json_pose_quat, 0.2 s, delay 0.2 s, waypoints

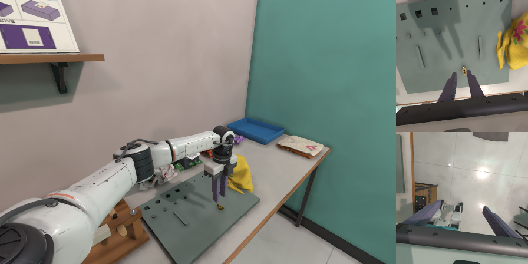R 416 -145 416, 0 0 -100, 0 -100 0, 128. L 561 431 89, -1 -1 -100, 100 2 -1, 30. Base. Head 49 24. Camera 131 69 613, 60 69 -41, 75 -66 0
{"right": {"position": [0.416, -0.145, 0.416], "rotation": [0.001, 1.000, 0.000, 0.000], "gripper": 0.128}, "left": {"position": [0.561, 0.431, 0.089], "rotation": [0.000, -0.700, -0.714, 0.006], "gripper": 0.030}, "base": [0.000, 0.000, 0.000], "head": [0.849, 0.421]}

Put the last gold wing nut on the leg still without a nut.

{"right": {"position": [0.416, -0.146, 0.416], "rotation": [0.000, 1.000, 0.000, 0.000]}, "left": {"position": [0.568, 0.431, 0.088], "rotation": [0.002, -0.683, -0.731, 0.001]}, "base": [-0.001, 0.000, 0.000]}
